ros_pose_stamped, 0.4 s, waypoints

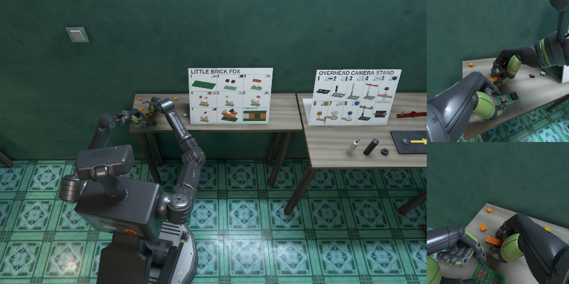R 616 114 795, -13 48 -87, 97 26 0, 15, tips 16 26 124, 16 68 125, 6 44 74, -10 40 66, -21 39 60. L 545 117 794, 10 -66 -75, -99 -15 -1, 11, tips 16 -28 124, 15 -66 125, 7 -43 74, -10 -40 66, -21 -39 59. Base. Camera -354 -431 2108, 54 10 -84, 19 -98 0
right_pose: {position: {x: 0.6158, y: 0.1137, z: 0.7947}, orientation: {x: -0.588, y: -0.767, z: -0.157, w: 0.205}}
right_gripper: {position: 0.0155}
right_thumb: {thumb_x: 0.0157, thumb_y: 0.0255, thumb_z: 0.1245}
right_index: {index_x: 0.0155, index_y: 0.0684, index_z: 0.1252}
right_middle: {middle_x: 0.0061, middle_y: 0.0436, middle_z: 0.0741}
right_ring: {ring_x: -0.0098, ring_y: 0.0398, ring_z: 0.0660}
right_little: {little_x: -0.0210, little_y: 0.0386, little_z: 0.0597}
left_pose: {position: {x: 0.5446, y: 0.1165, z: 0.7940}, orientation: {x: 0.707, y: -0.612, z: 0.271, w: 0.230}}
left_gripper: {position: 0.0112}
left_thumb: {thumb_x: 0.0157, thumb_y: -0.0283, thumb_z: 0.1244}
left_index: {index_x: 0.0150, index_y: -0.0658, index_z: 0.1255}
left_middle: {middle_x: 0.0067, middle_y: -0.0432, middle_z: 0.0737}
left_ring: {ring_x: -0.0097, ring_y: -0.0401, ring_z: 0.0659}
left_little: {little_x: -0.0213, little_y: -0.0392, little_z: 0.0594}
base: {forward: 0.0000, left: 0.0000, turn_left: 0.000}

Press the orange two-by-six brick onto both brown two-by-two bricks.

right_pose: {position: {x: 0.6155, y: 0.1150, z: 0.7923}, orientation: {x: -0.588, y: -0.767, z: -0.154, w: 0.205}}
right_gripper: {position: 0.0154}
right_thumb: {thumb_x: 0.0145, thumb_y: 0.0246, thumb_z: 0.1244}
right_index: {index_x: 0.0154, index_y: 0.0685, index_z: 0.1252}
right_middle: {middle_x: 0.0057, middle_y: 0.0436, middle_z: 0.0732}
right_ring: {ring_x: -0.0098, ring_y: 0.0397, ring_z: 0.0660}
right_little: {little_x: -0.0206, little_y: 0.0386, little_z: 0.0597}
left_pose: {position: {x: 0.5450, y: 0.1166, z: 0.7908}, orientation: {x: 0.707, y: -0.612, z: 0.270, w: 0.230}}
left_gripper: {position: 0.0115}
left_thumb: {thumb_x: 0.0141, thumb_y: -0.0281, thumb_z: 0.1244}
left_index: {index_x: 0.0156, index_y: -0.0653, index_z: 0.1252}
left_middle: {middle_x: 0.0066, middle_y: -0.0432, middle_z: 0.0739}
left_ring: {ring_x: -0.0098, ring_y: -0.0401, ring_z: 0.0661}
left_little: {little_x: -0.0209, little_y: -0.0393, little_z: 0.0592}
base: {forward: 0.0003, left: -0.0005, turn_left: 0.001}
